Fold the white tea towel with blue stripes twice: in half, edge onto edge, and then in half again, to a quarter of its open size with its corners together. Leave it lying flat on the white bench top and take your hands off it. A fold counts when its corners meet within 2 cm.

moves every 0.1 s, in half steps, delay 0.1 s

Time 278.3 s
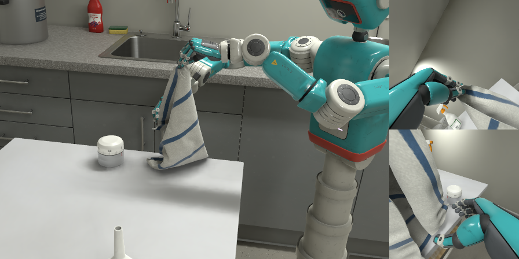C526 R489611494510566426401500487050t510501582i514561583m502561582r492561580l482562571e534587567 L495569475429570509570571496000t513473583i516466583m503473583r492471581l482470572e579581455

hold
hold
hold
hold
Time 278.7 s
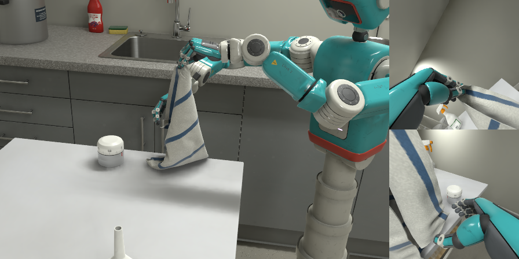C526 R489611494510566426401500487050t510501582i514561583m502561582r492561580l482562571e534587567 L495569475429570509570571496000t513473583i516466583m503473583r492471581l482470572e579581455

hold
hold
hold
hold
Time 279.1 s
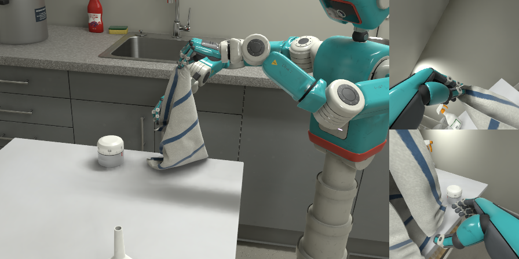C526 R489611494510566426401500487050t510501582i514561583m502561582r492561580l482562571e534587567 L495569475429570509570571496000t513473583i516466583m503473583r492471581l482470572e579581455

hold
hold
hold
hold
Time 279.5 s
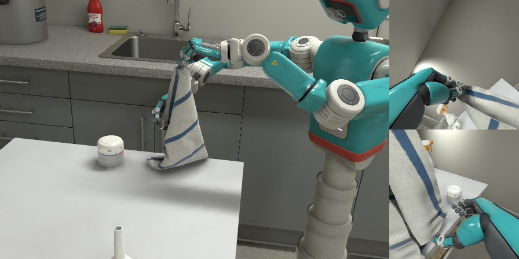C526 R489611494510566426401500487050t510501582i514561583m502561582r492561580l482562571e534587567 L495569475429570509570571496000t513473583i516466583m503473583r492471581l482470572e579581455

hold
hold
hold
hold
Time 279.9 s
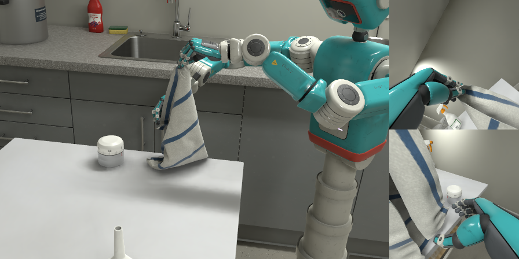C526 R489611494510566426401500487050t510501582i514561583m502561582r492561580l482562571e534587567 L495569475429570509570571496000t513473583i516466583m503473583r492471581l482470572e579581455

hold
hold
hold
hold
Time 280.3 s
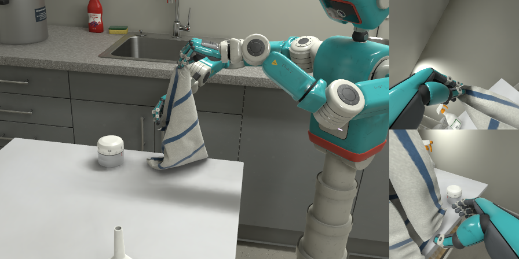C526 R489611494510566426401500487050t510501582i514561583m502561582r492561580l482562571e534587567 L495569475429570509570571496000t513473583i516466583m503473583r492471581l482470572e579581455

hold
hold
hold
hold
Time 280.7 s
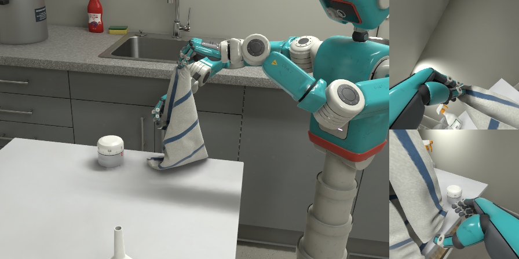C526 R489611494510566426401500487050t510501582i514561583m502561582r492561580l482562571e534587567 L495569475429570509570571496000t513473583i516466583m503473583r492471581l482470572e579581455

hold
hold
hold
hold
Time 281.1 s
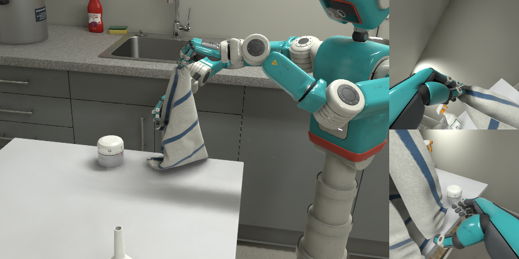C526 R489611494510566426401500487050t510501582i514561583m502561582r492561580l482562571e534587567 L495569475429570509570571496000t513473583i516466583m503473583r492471581l482470572e579581455

hold
hold
hold
hold
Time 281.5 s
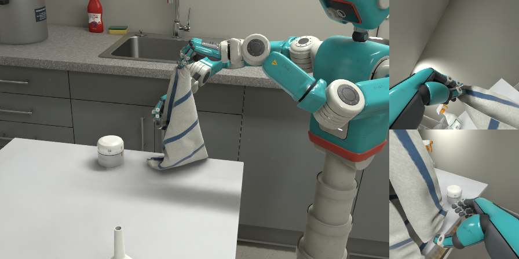C526 R489611494510566426401500487050t510501582i514561583m502561582r492561580l482562571e534587567 L495569475429570509570571496000t513473583i516466583m503473583r492471581l482470572e579581455

hold
hold
R492498502507486500500
R482496503515472502500
R479492497516468505500
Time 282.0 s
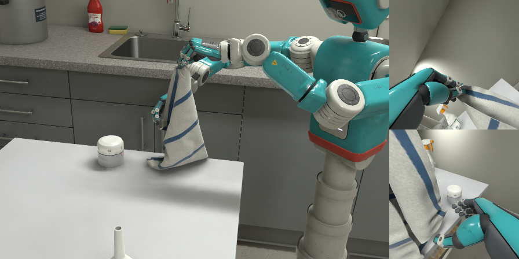C526 R487611495515569429402501480050t510501582i514561583m502561582r492561580l482562571e533587565 L495568475429570509570571496000t513473583i516466583m503473583r492471581l482470572e579581455

R481494489518466506500
R490494482517466507500
R498496480515466509500
R507498481515470509500
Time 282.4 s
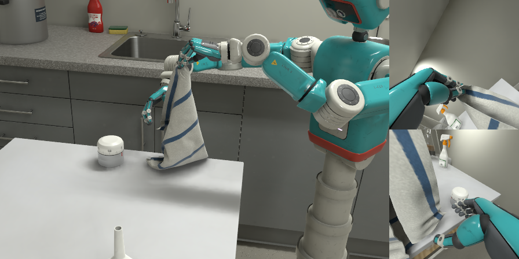C526 R483610492527577443410500457050t510501582i514561583m502561582r492561580l482562571e530587556 L495569475429570509570571496000t513473583i516466583m503473583r492471581l482470572e579581455

R515498483514476508500 L506498501
R522496490510484506500
R528498496505492503500
R529500498
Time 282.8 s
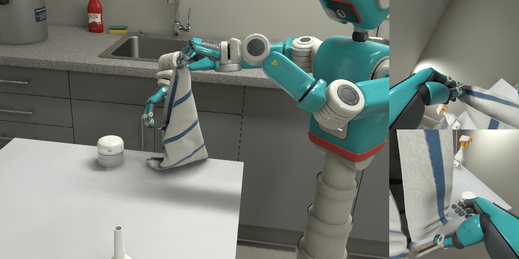C526 R485610490531583454417501444050t510501582i514561583m502561582r492561580l482562571e529586553 L495568475429570509570571496000t513473583i516466583m503473583r492471581l482470572e579581455

R524500498
R517500499
hold
R504498500
